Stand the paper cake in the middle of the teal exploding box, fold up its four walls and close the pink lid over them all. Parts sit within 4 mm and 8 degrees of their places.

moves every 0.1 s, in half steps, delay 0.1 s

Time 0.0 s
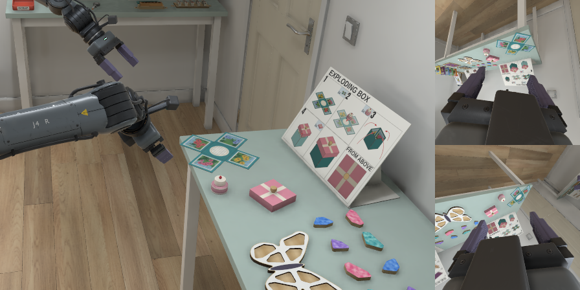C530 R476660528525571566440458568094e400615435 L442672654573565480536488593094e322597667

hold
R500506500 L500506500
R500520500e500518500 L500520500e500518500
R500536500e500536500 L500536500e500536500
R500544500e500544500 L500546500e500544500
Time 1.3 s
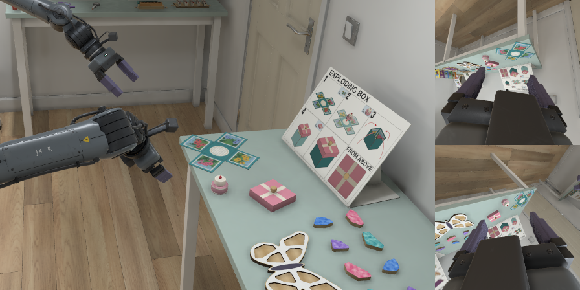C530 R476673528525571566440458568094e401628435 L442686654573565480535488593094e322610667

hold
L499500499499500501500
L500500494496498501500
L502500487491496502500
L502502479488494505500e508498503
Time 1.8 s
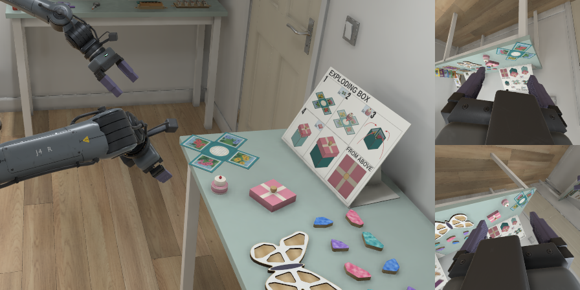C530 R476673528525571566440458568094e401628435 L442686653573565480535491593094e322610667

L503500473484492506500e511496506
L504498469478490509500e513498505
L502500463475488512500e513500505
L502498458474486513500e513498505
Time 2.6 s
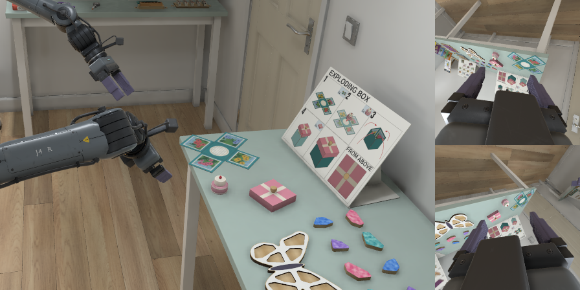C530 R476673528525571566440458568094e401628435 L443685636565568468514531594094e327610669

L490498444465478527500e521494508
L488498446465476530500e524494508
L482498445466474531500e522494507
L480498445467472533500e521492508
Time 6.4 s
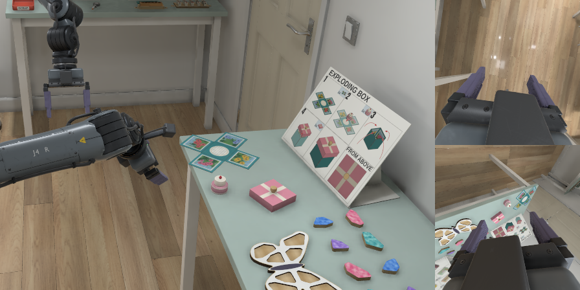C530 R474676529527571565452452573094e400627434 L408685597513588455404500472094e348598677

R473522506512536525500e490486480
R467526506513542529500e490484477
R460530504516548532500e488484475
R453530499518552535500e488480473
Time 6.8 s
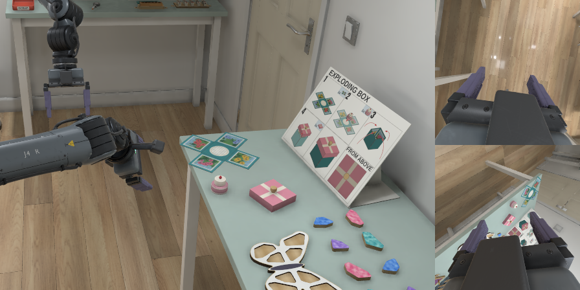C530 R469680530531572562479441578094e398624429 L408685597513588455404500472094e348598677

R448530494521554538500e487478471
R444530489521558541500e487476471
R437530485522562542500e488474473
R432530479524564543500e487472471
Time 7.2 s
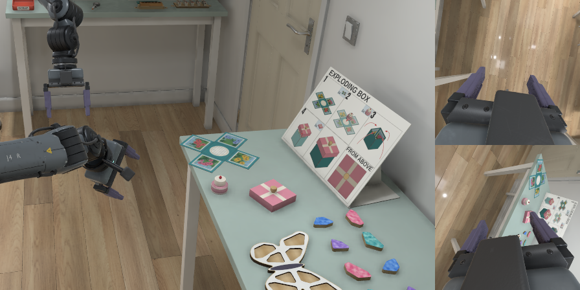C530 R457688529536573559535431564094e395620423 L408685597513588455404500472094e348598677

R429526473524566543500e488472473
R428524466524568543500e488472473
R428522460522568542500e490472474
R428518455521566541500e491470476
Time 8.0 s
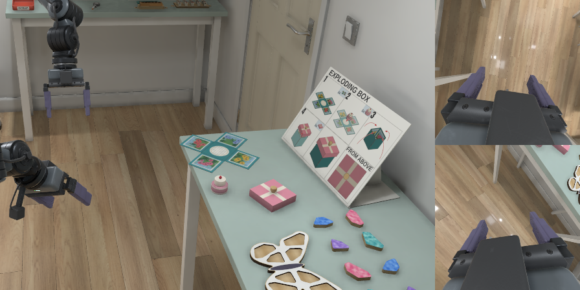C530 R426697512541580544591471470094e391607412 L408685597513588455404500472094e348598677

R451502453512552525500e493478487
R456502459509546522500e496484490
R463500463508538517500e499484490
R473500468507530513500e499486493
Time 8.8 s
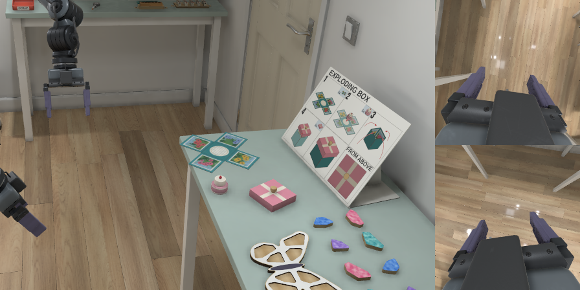C530 R410697496540586531562500421094e389599407 L408685597513588455404500472094e348598677

hold
hold
hold
B502501500
B508504500
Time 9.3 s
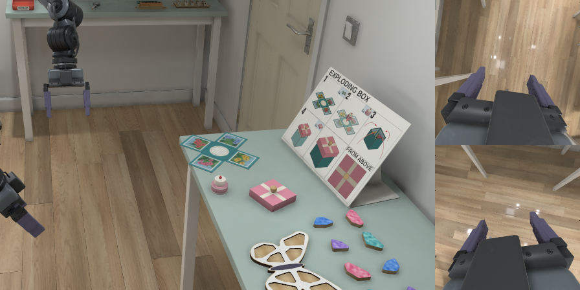C530 R409698496540587530561500421094e389599407 L408685597513588455404500472094e348598677

B516507500
B523511500
B529514500
B536517501
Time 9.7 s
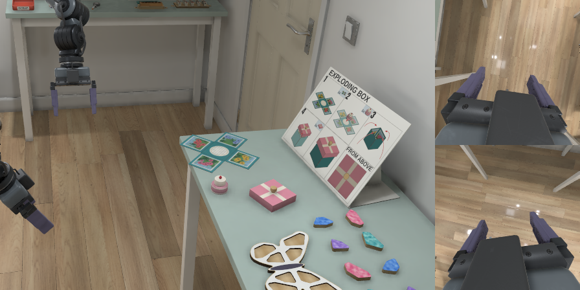C530 R415697500540587530561500421094e394599412 L413685602513588455404500472094e354598682

B542519501
B547521501
B551524500
B555526500
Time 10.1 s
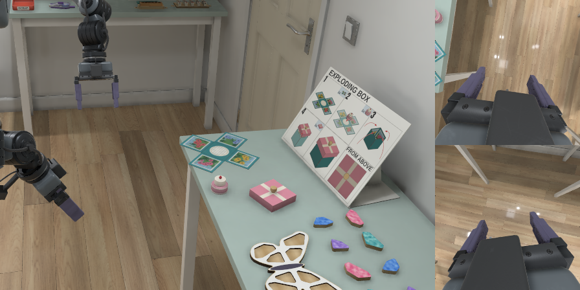C530 R430698513539587530562500421094e410599425 L428685615513588455404500472094e368598695

B559527501
B561528501
B562529501
B563529500
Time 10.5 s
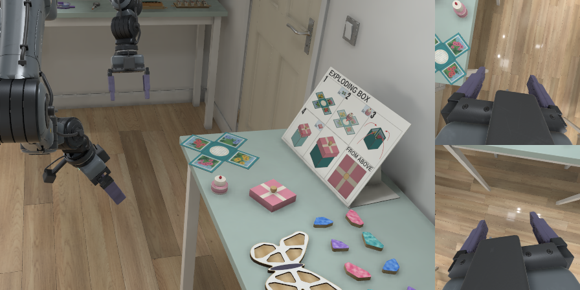C530 R451697532539587530562500421094e432599444 L449685634513588455404500472094e389598714

B563529500
B562529501
B559528501
B557526501
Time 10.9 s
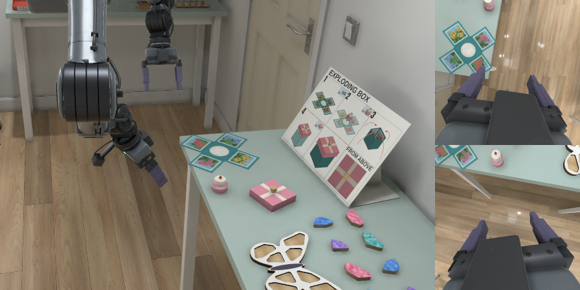C530 R475697553539587531562500421094e455599464 L473685654514588455404500472094e413598734

B554525501
B549523500
B544521500
B539518500
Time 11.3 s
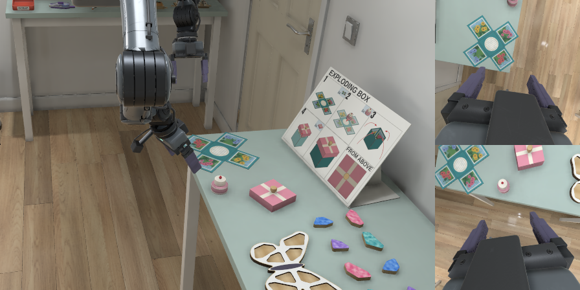C530 R495698571539587531562500422094e475599482 L493685672514588455404500471094e432598751

B533515501
B526512501
B519509500
B512505500
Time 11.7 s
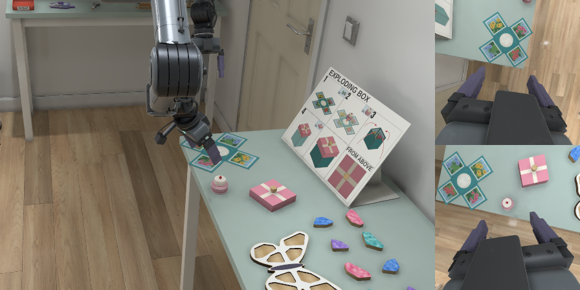C530 R508698582539587531562500422094e488599493 L505685683514588455404500471094e444598762

hold
hold
hold
hold
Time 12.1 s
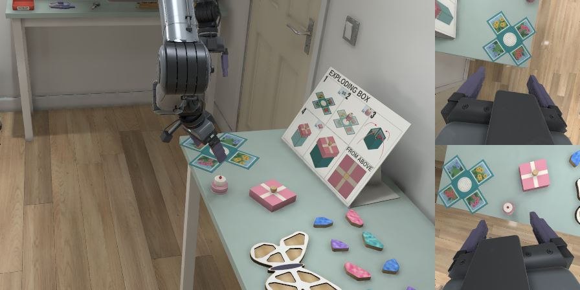C530 R510698584539587531562500422094e491599495 L507685685513588455404500471094e447598764

hold
hold
R506514503500500500482 L510512496506510500500
R510530507 L522526491513518499500
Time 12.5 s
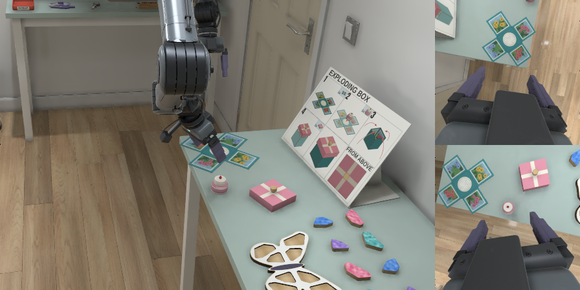C530 R510698584539587531562500422094e490599495 L507685685514588455404500471094e447598764

R517544509 L532536487517524498500
R516554512 L533540486517528498500
R518556513 L536540486520530498500
R516552512 L535540487520530498500
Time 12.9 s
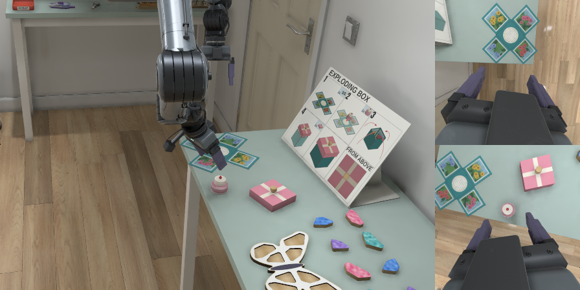C530 R513707586539587531562500422076e490606498 L513693682507593463401503489094e459605759

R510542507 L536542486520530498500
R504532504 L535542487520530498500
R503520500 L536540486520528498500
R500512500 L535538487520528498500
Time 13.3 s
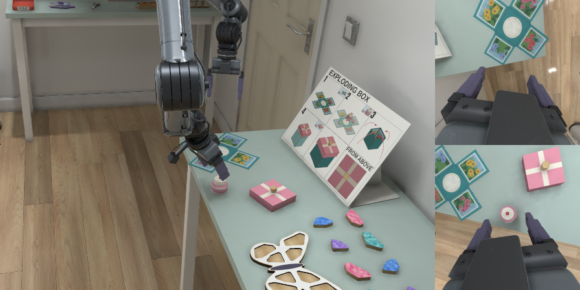C530 R515717588539587531562500422076e489612503 L521702680501597476401505513094e474611749

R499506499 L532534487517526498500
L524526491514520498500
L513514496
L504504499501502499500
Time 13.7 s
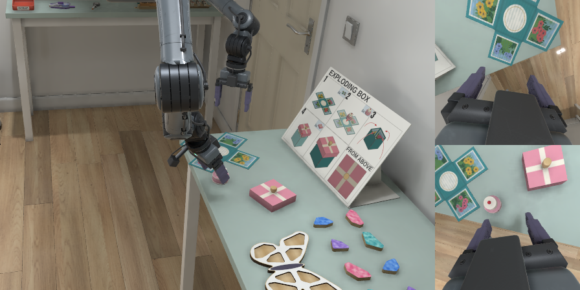C530 R515718588539587531562500422076e489613503 L528710677499599489405503532094e485614738

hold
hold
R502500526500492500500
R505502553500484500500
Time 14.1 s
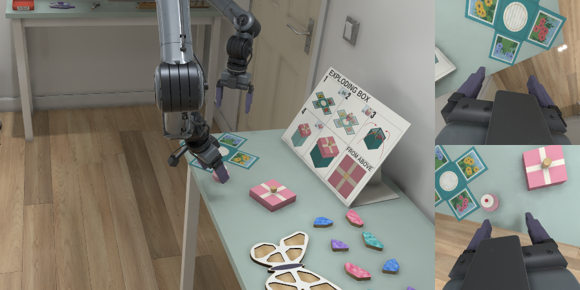C530 R515718588539587531562500422076e489613503 L529710677500599490406503533094e485614738

R510514567500482500500
R514528563500482500500
R515544546
R516554526e508534539
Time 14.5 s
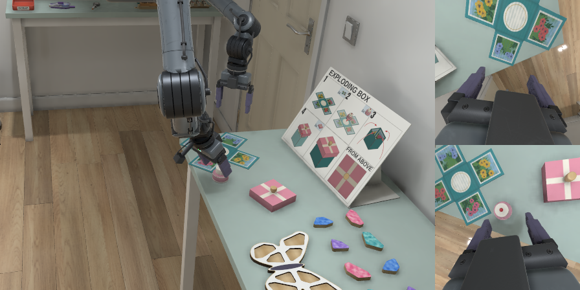C530 R517722601535587536572500430076e490620510 L529710677500599490406503533094e485614738

R512546516
R512530510
R504516504
hold
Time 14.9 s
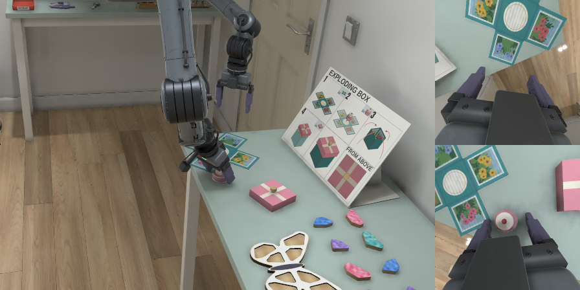C530 R520731605535587536572500431076e491626517 L529710677500599490406503533094e485614738

R500500500
hold
R500500500500500500471
R500500500
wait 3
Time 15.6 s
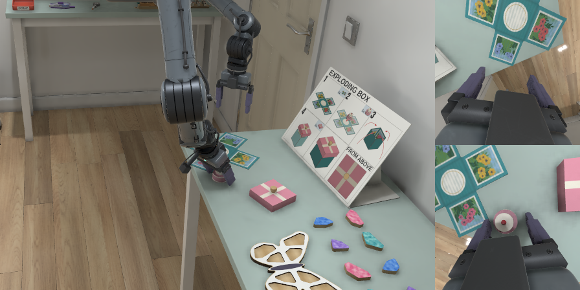C530 R520732605535587536572500431076e491626517 L529710677500599490406503533094e485614738

hold
hold
hold
R500494500 L500502500
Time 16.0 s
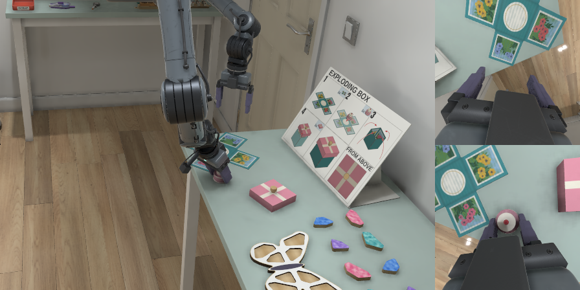C530 R520732605535587536572500431048e491626517 L529710677500599490406503533094e485614738

R500472506500498500500 L504510499503504500500
R499454520500496500500 L507520496504506499500
R501464551500490500500 L512528495504508499500
R499486588500484500500 L510534496506510500500
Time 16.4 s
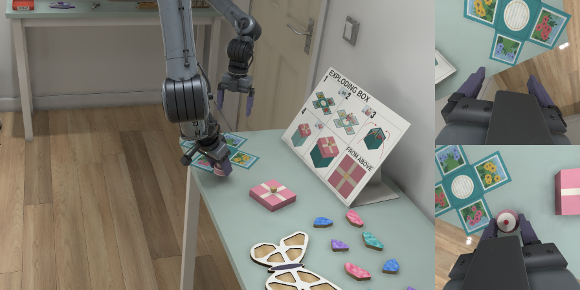C530 R520726608534587537574500433048e492625516 L530713676500600492407503536094e486615736

R498498608500482500500 L514538498508512500500
R498502608500482500500e520542569 L516542496510512499500
R498502605500480500500e524536573 L514538495507512499500
R499502602500482500500e518532573 L512534495506510497500
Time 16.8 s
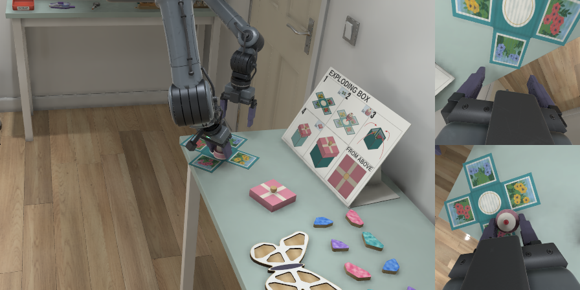C530 R520725631528587541583500444048e495633528 L533722675499600498410500544094e491618729

R498508581501486501500 L507526499
R496516552501490501500 L501522499
R500514524 L500514497500500500500
R500510506500498500500 L499510499
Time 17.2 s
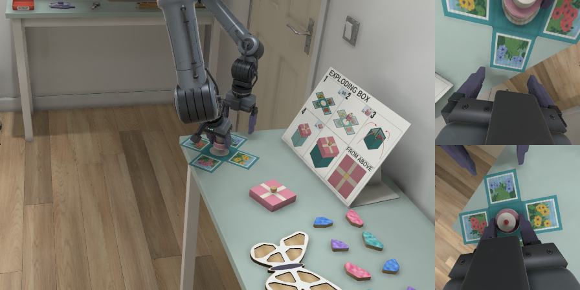C530 R520727647524586544588500452048e498639542 L534728675500600500412500547094e492619724

R500506497 L499506499
L500504500
hold
hold
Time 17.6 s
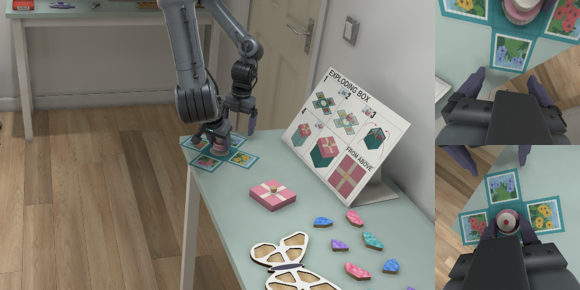C530 R520728647524586544588500453048e498639543 L534729675500600500412500547094e492620723

R500502500
hold
L500502500
R497508497 L500518500
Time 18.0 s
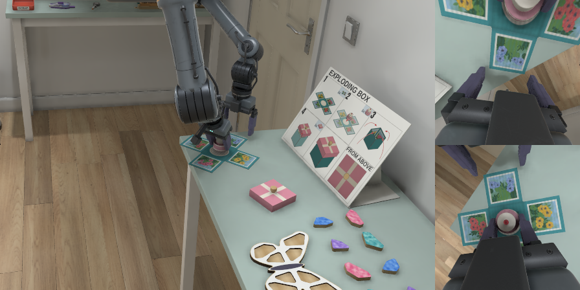C530 R520729647524586544588500453048e498639543 L534729675500600500412500547094e492620723

R496516496 L500534500
R496514496 L499530499
R499510499 L500518500
hold
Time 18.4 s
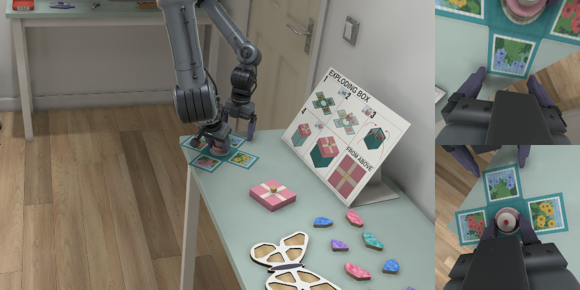C530 R519731646524586544588500452048e497640543 L534735675500600500412500547094e492622720

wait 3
R500500500500500500514 L500504500500500500497
hold
hold
L500504500500500500496
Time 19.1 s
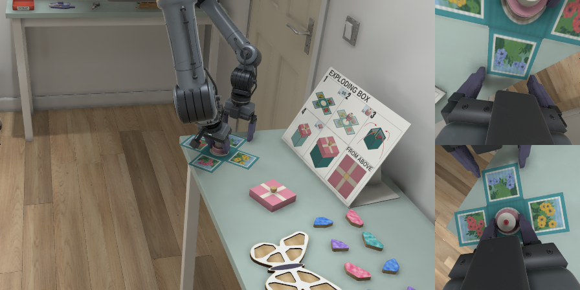C530 R519732647524586544588500453048e497640544 L534735675500600500412500547094e492622720

L499504501500500500497
hold
L499504501500500500497
hold
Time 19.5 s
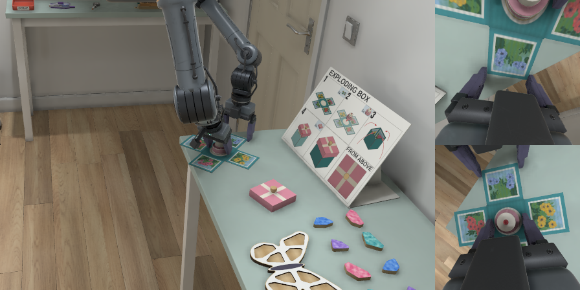C530 R519732647524586544588500452062e497640544 L534735675500600500412500547088e492622719

R499502499
R499506499
R500512500 L497502500
L497496500
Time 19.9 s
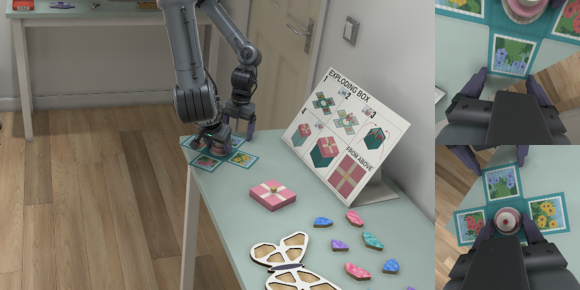C530 R519733646524586544588500453062e497640544 L534735675500600500412500547087e492622719

R500504500 L497488500
L497478497499500501500
L496470496497500503500
R503504500 L495460488491500505500
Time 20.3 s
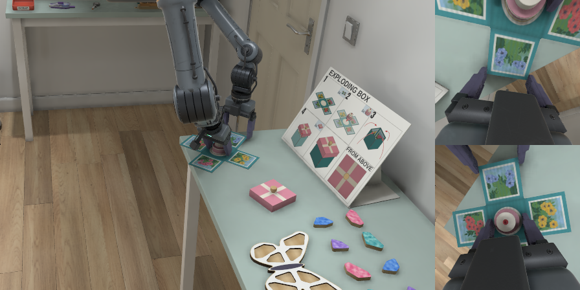C530 R519733646524586544588500453062e497640544 L534732675500600500412500547087e492621721

L492452480484500509500
R508504500 L490448466478500512500
R513504499 L488450454477500513500e507486513
R516504499 L484460444477500513500
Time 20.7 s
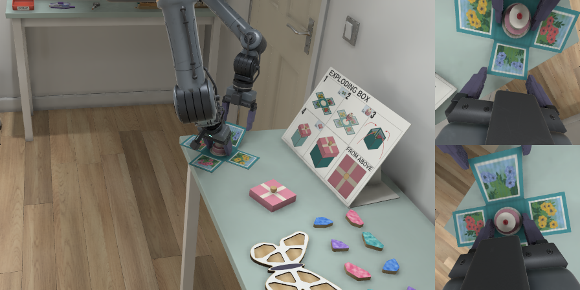C530 R519733646524587544588500452062e497640544 L532721670493599487412500547087e491619726

R518504499 L481472438477500513500
R516504499 L481486441478500512500
R516504499 L484498444481498509500
R516504499 L488506454486498508500
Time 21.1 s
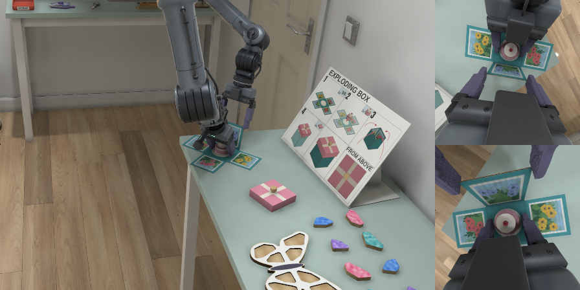C530 R522733646524587544588500452062e498640544 L528715658484595472412500548087e492618725

R511504500500500500500 L493512466490500504500
R508504500 L498510483496500501500
hold
hold
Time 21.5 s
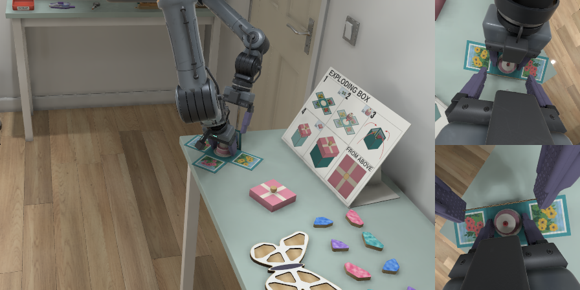C530 R523733646524587544588500452062e498640545 L526716652481592466412499548087e492620722

R504504499
L504506502499498499507
hold
hold
hold
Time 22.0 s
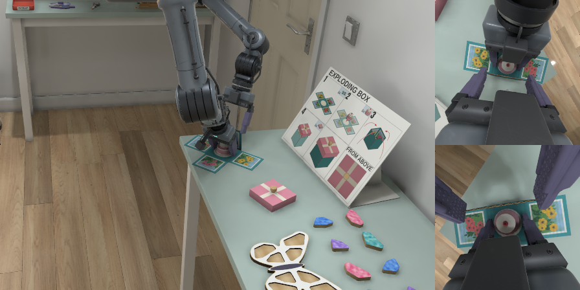C530 R523733646524587544588500452062e498640545 L526716651481592465412500548087e492620722

hold
L503502500501500499500
R502502496497500500500
R495490483491500505500
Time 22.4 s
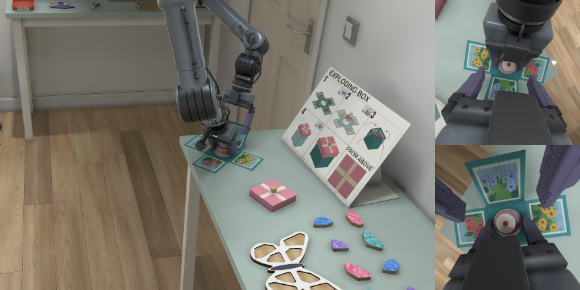C530 R523733646524587544588500452062e498640545 L526716652481592465412500548094e492621722

R484476465484500509500
R475468452478500512500
R468468442473500514500
R466472439470500517500
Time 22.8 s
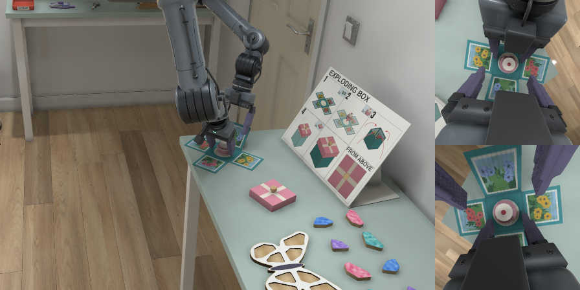C530 R520729640518592534588500452062e498638540 L527716652482592466412500548094e492620722

R466478436470500517500
R466480436470500517500e462508503
R467484438471500516500e450514513
R475496452478500512500 L500502500
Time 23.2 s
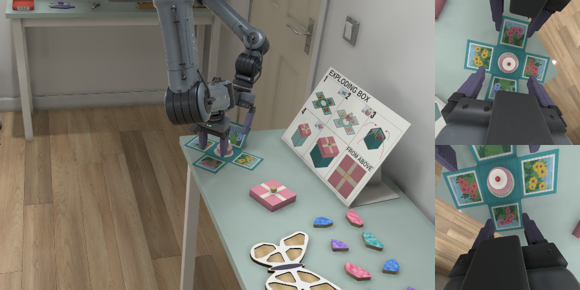C530 R513723625506599512588500452062e492639538 L527716652481592466412500548094e492620722

R480508467484500509500
R491510484
R496510496496500501500
R500508500
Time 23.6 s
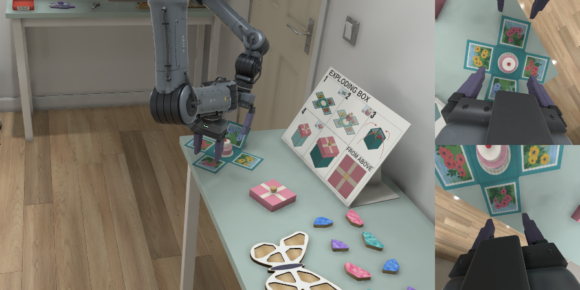C530 R508723618500600501588500452062e485641540 L526716652481592466412500548094e492620722

hold
hold
hold
R496510498500500500532 L497510497500500500468
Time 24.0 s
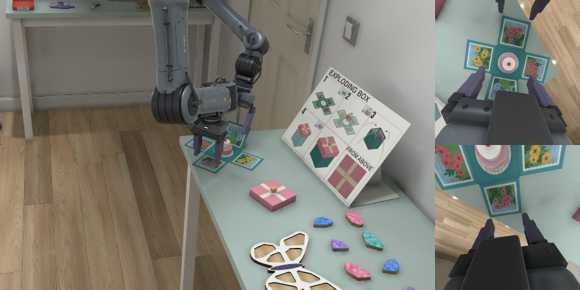C530 R508724618500600500588500452062e485641541 L527716652482592466412500548094e492620722

R493518498500502500500 L495520494499502501500
R493524498500504500500 L493522493
R493526501 L495522494500502500500
R494526500500502500500 L495522494500502500500
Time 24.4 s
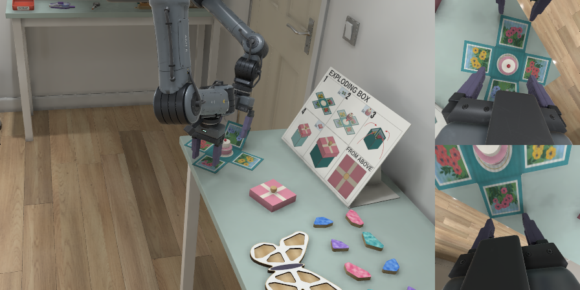C530 R507728618500600500587500451069e487641540 L526720651481592465412500548085e492622720

R499522499 L493524493
R500518500 L493526493499502501500
R500516500 L495530491
R500512500 L495536488
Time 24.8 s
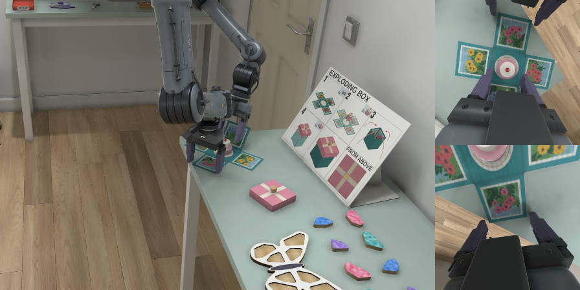C530 R507733618500600500587500450094e489640541 L524725649479591465413500550062e492623716

R499508499 L493538490
R500506500 L496530493
R500506500 L499520496
R501504501 L500510500
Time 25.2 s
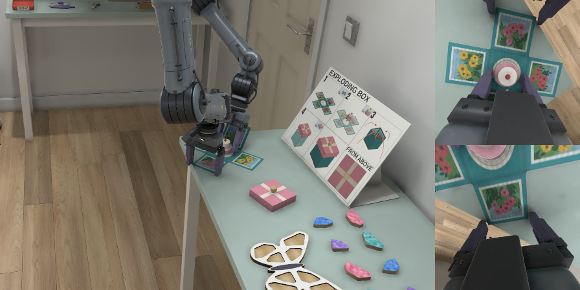C530 R506735617500600500587500450094e490640541 L523733647479591465413499550062e492626710

hold
hold
R500504500500500500497
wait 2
R500504500500500500496 L499506501
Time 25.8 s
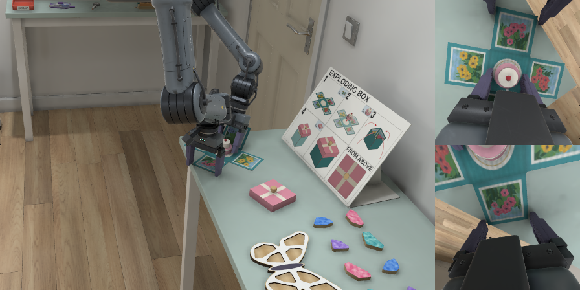C530 R507735618500600500587500450094e490640541 L523733647479591465413500550061e492626710

R500504500500500500497
hold
R500504500500500500497
hold
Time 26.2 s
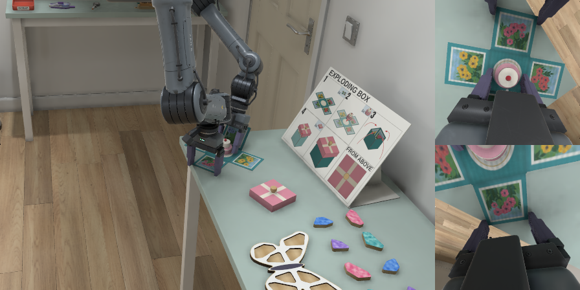C530 R507735618500600500587500450088e490640541 L523733647479591465413500550061e492626710

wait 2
R500500500
R500492500
R501482501
R501474504503500497500
